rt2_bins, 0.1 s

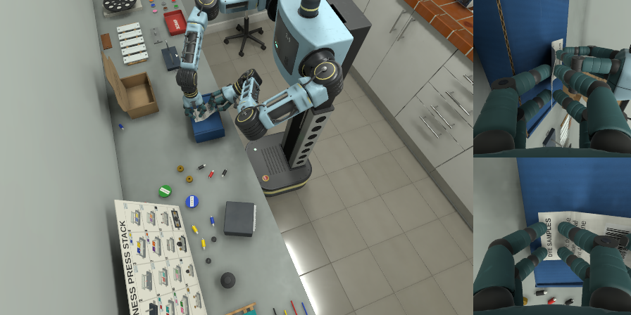R 494 -32 946, 0 0 -100, -100 0 0, 12, tips 18 -14 131, 19 15 131, -19 15 131, -19 -14 131. L 412 -32 966, 86 0 -52, 52 0 86, 0, tips 18 8 130, 19 -8 130, -19 -7 131, -19 9 130. Base. Camera 487 708 1883, -11 -44 -89, -96 27 -2

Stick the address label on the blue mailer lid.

0 128 128 128 128 128 128 223 128 128 128 128 128 128 128 128 128 128 128 128 128 128 128 128 128 128 241 128 128 128 128 128 128 128 128 128 128 127 128 128 128 128
